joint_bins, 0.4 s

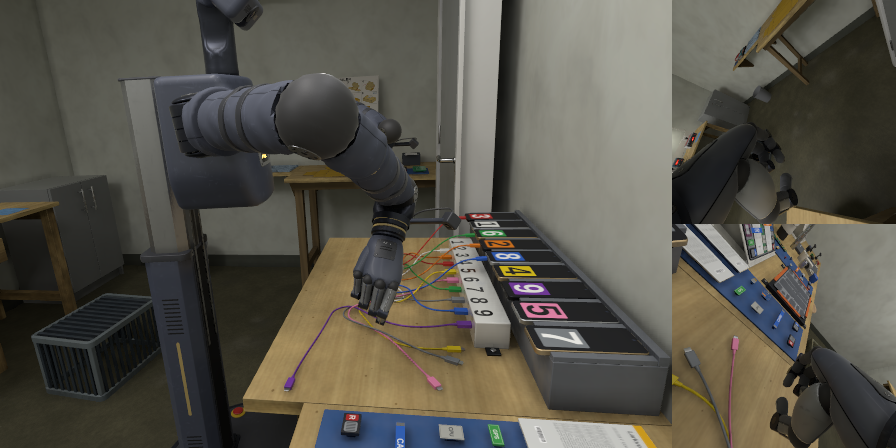R joints 96 54 -125 120 -100 101 -15, 355 -337 78, -19 3 -98, -20 -98 0, 6, tips 18 31 106, 18 62 108, 6 43 74, -10 40 66, -21 39 60. L joints 111 62 -128 111 -94 106 -28, 391 409 148, -19 -7 -98, 34 -94 0, 7, tips 18 -32 107, 18 -62 108, 7 -44 74, -10 -40 66, -21 -39 59. Torso joints 707. Base. Camera 303 -981 432, -2 96 -28, 100 1 -5

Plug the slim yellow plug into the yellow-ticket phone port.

128 128 128 127 128 128 128 18 128 128 128 128 128 128 128 128 128 128 128 128 128 128 128 128 129 128 129 128 128 128 17 128 128 128 128 128 128 128 128 128 128 128 128 128 128 128 128 128 128 118
